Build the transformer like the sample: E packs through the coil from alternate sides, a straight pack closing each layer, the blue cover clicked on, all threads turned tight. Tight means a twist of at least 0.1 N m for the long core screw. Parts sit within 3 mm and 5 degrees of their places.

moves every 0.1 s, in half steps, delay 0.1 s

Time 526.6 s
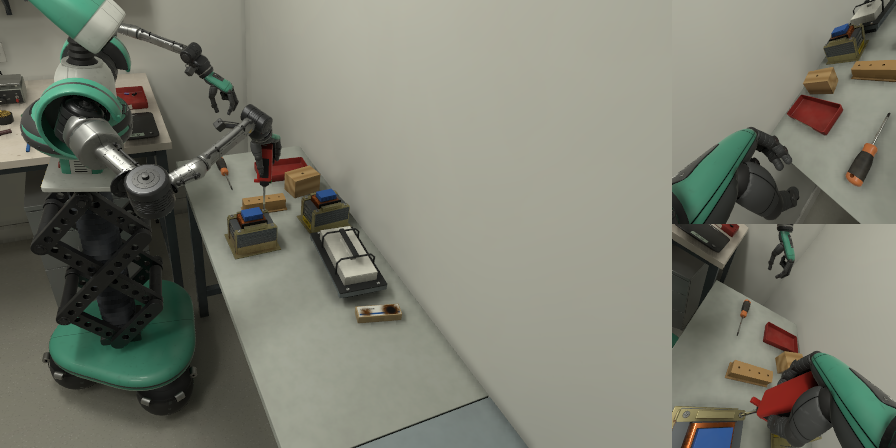C536 R460687578508600499501501600036t515520624i521570625m504571625r488572620l473568609e409657490 L410700693500600500400500503030t515476624i524431625m506431625r490459566l479461560e305637715

hold
R501514498
hold
R501514498
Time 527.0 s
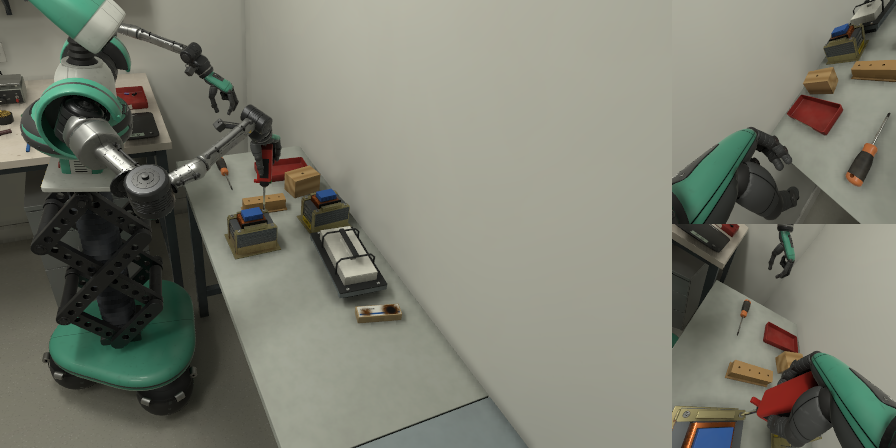C536 R460687578508600499501501600036t515520624i521570625m504571625r488572620l473568609e409657490 L410700693500600500400500503030t515476624i524431625m506431625r490459566l479461560e305637715

hold
R501514498
Rt508538487i499485496r501493498
Rt516540487i499491498m500490497r500492498
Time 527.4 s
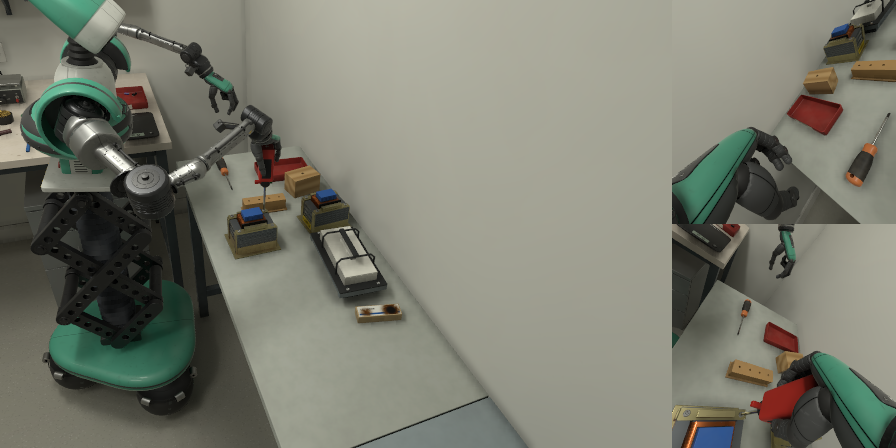C536 R460688577508600500500500600036t503517623i521564624m505571624r488574620l473568609e409657490 L410700693500600500400500503030t515476624i524431625m506431625r490459566l479461560e305637715

R502512501t522542487i499494499m499491498
R502514501
R502498501500500500500t523542486r500492498
Rt524542486i499492498
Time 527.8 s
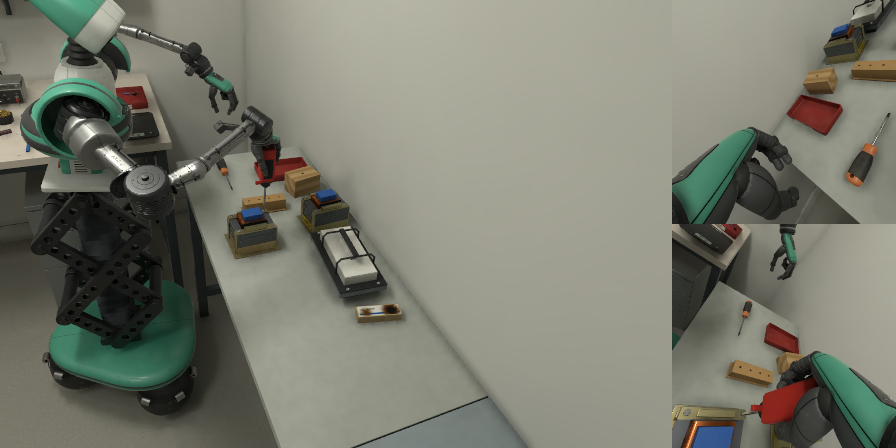C536 R460688577508600500499500600036t503517623i521565624m505571625r488574620l473568609e409658490 L410700693500600500400500503030t515476624i524431625m506431625r490459566l479461560e305637715

hold
R499500502t524542485
hold
R498500499498496499500
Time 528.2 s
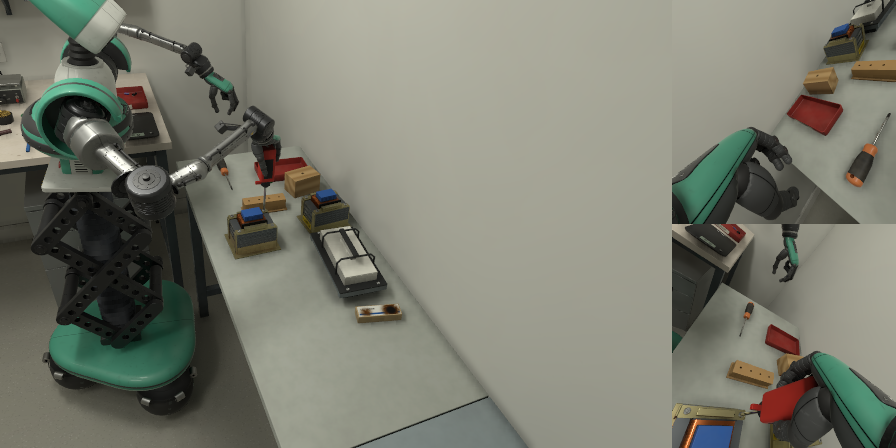C536 R460687577508600501496500600036t506518624i522566625m505572625r488574620l473568609e409658490 L410700693500600500400500503030t515476624i524431625m506431625r490459566l479461560e305637715

R494496493497478501500
R494494489497464501500t523542485i498489497m498489497r500492498
R496494489498460499500t521540485i498486496m498488496
R498494490498460499500t517538485i498483495m499487496
